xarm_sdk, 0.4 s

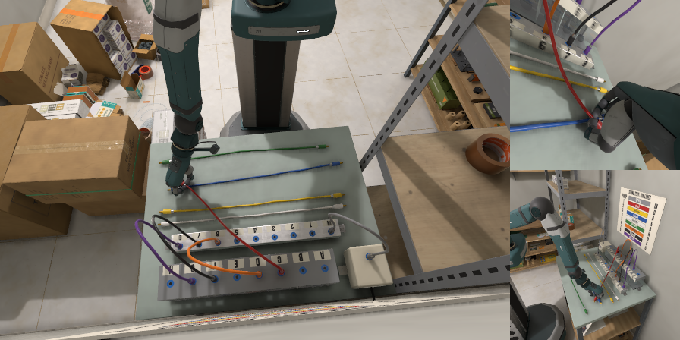R 545 -263 4, 5 1 -100, 84 -54 4, 0, tips 17 34 107, 19 51 108, 7 45 63. Base. Camera 884 -10 827, -44 -3 -90, -1 100 -3
arm.set_servo_cartesian([545.4, -262.6, 3.7, 177.8, -1.9, 57.6])
arm.set_gripper_position(0)
arm.move_thumb(17.4, 34.4, 106.8)
arm.move_index(19.4, 50.8, 108.2)
arm.move_middle(6.7, 45.1, 63.0)
base.move(0.0, 0.0, 0.0)

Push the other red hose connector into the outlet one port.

arm.set_servo_cartesian([548.4, -251.2, 46.1, 176.6, -3.3, 56.6])
arm.move_thumb(18.4, 45.4, 100.7)
arm.move_index(21.5, 39.7, 101.3)
arm.move_middle(6.7, 45.2, 63.0)
